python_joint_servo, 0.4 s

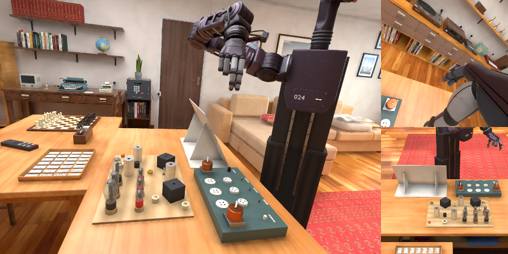R joints 129 61 -112 120 87 -64 44, 483 -197 1224, 0 0 -100, 96 29 0, 75, tips 13 -4 104, 20 83 106, 5 84 105, -8 34 55, -18 33 50. Torso joints 771. Base. Camera 1018 -43 1259, -86 -43 -28, -47 88 8
arm.servo_j([2.251, 1.071, -1.952, 2.087, 1.512, -1.125, 0.760])
arm.gripper.move(0.075)
arm.move_thumb(0.013, -0.004, 0.104)
arm.move_index(0.020, 0.083, 0.106)
arm.move_middle(0.005, 0.084, 0.105)
arm.move_ring(-0.008, 0.034, 0.055)
arm.move_little(-0.018, 0.033, 0.050)
torso.move(0.771)
base.move(0.000, 0.000, 0.000)

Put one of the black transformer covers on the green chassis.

arm.servo_j([2.041, 1.272, -2.022, 2.050, 1.525, -0.880, 0.257])
arm.move_thumb(0.013, -0.005, 0.104)
arm.move_index(0.020, 0.084, 0.105)
arm.move_middle(0.005, 0.083, 0.105)
arm.move_little(-0.017, 0.033, 0.050)
